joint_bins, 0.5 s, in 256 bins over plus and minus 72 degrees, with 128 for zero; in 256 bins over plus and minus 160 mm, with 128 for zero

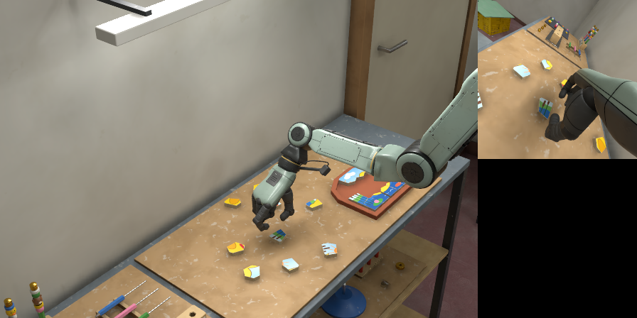R joints -4 20 70 37 -82 -80, 590 162 51, 0 0 -100, 15 99 0, 27, tips 22 25 128, 22 88 130, 8 52 89, -13 48 79. Torso joints 778. Base. Camera -359 1302 1227, 58 -61 -54, -74 -68 -2

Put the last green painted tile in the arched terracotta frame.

127 123 128 128 132 126 58 128 128 128 128 128 128 128 128 128 128 128 128 128 128 128 128
